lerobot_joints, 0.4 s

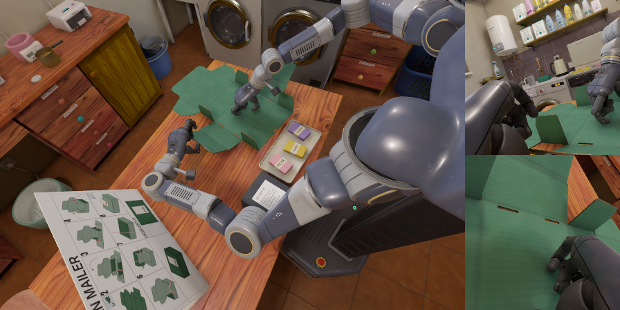R joints 23 72 -108 72 84 -31 -10, 534 -1 819, 0 -1 -100, 52 86 -1, 30, tips 15 16 107, 16 78 107, 6 44 74, -10 40 66, -22 39 60. L joints 52 47 -55 46 122 -82 -80, 554 238 914, 11 -74 -66, -51 53 -68, 30, tips 17 -16 107, 16 -79 108, 6 -43 74, -10 -40 66, -21 -39 60. Torso joints 601. Base. Camera 121 453 1550, 39 -31 -87, -75 -65 -10
{"right_j1.pos": 23.5, "right_j2.pos": 72.4, "right_j3.pos": -108.1, "right_j4.pos": 71.6, "right_j5.pos": 84.1, "right_j6.pos": -31.4, "right_j7.pos": -9.8, "right_grip.pos": 31, "right_thumb_x.pos": 15.2, "right_thumb_y.pos": 16.1, "right_thumb_z.pos": 106.9, "right_index_x.pos": 15.9, "right_index_y.pos": 78.3, "right_index_z.pos": 107.2, "right_middle_x.pos": 6.3, "right_middle_y.pos": 43.6, "right_middle_z.pos": 74.4, "right_ring_x.pos": -9.8, "right_ring_y.pos": 40.0, "right_ring_z.pos": 66.3, "right_little_x.pos": -21.5, "right_little_y.pos": 39.2, "right_little_z.pos": 59.6, "left_j1.pos": 52.4, "left_j2.pos": 46.8, "left_j3.pos": -54.9, "left_j4.pos": 45.7, "left_j5.pos": 121.7, "left_j6.pos": -81.6, "left_j7.pos": -80.5, "left_grip.pos": 31, "left_thumb_x.pos": 16.7, "left_thumb_y.pos": -16.1, "left_thumb_z.pos": 106.8, "left_index_x.pos": 15.8, "left_index_y.pos": -78.5, "left_index_z.pos": 107.5, "left_middle_x.pos": 6.0, "left_middle_y.pos": -43.3, "left_middle_z.pos": 74.3, "left_ring_x.pos": -9.7, "left_ring_y.pos": -40.0, "left_ring_z.pos": 66.1, "left_little_x.pos": -21.5, "left_little_y.pos": -38.9, "left_little_z.pos": 59.7, "t1.pos": 600.8, "forward.pos": 0.0, "left.pos": 0.0, "turn_left.pos": 0.0}

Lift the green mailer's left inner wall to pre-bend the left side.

{"right_j1.pos": 23.4, "right_j2.pos": 71.6, "right_j3.pos": -108.4, "right_j4.pos": 70.8, "right_j5.pos": 84.5, "right_j6.pos": -31.2, "right_j7.pos": -11.0, "right_grip.pos": 34, "right_thumb_x.pos": 14.4, "right_thumb_y.pos": 14.6, "right_thumb_z.pos": 107.2, "right_index_x.pos": 14.9, "right_index_y.pos": 80.8, "right_index_z.pos": 108.4, "right_middle_x.pos": 6.3, "right_middle_y.pos": 43.6, "right_middle_z.pos": 75.0, "right_ring_x.pos": -9.7, "right_ring_y.pos": 40.0, "right_ring_z.pos": 66.6, "right_little_x.pos": -20.9, "right_little_y.pos": 39.2, "right_little_z.pos": 58.9, "left_j1.pos": 55.2, "left_j2.pos": 47.2, "left_j3.pos": -60.7, "left_j4.pos": 66.3, "left_j5.pos": 115.4, "left_j6.pos": -70.0, "left_j7.pos": -65.4, "left_grip.pos": 31, "left_thumb_x.pos": 16.9, "left_thumb_y.pos": -15.6, "left_thumb_z.pos": 106.1, "left_index_x.pos": 15.8, "left_index_y.pos": -78.4, "left_index_z.pos": 107.5, "left_middle_x.pos": 6.0, "left_middle_y.pos": -43.3, "left_middle_z.pos": 73.6, "left_ring_x.pos": -9.8, "left_ring_y.pos": -40.1, "left_ring_z.pos": 65.4, "left_little_x.pos": -21.3, "left_little_y.pos": -38.9, "left_little_z.pos": 59.7, "t1.pos": 600.1, "forward.pos": 0.0, "left.pos": 0.1, "turn_left.pos": 0.0}
